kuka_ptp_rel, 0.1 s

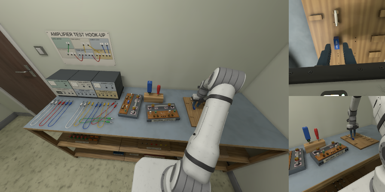R joints 24 46 85 0 49 -24, 620 -254 59, -1 0 -100, 0 -100 0, 27. Torso joints 531. Base. Camera 6 157 717, 73 6 -68, 9 -100 0

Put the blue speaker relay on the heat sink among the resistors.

PTP_REL {A1 0.13, A2 0.24, A3 0.81, A4 0.32, A5 -1.54, A6 -0.39}
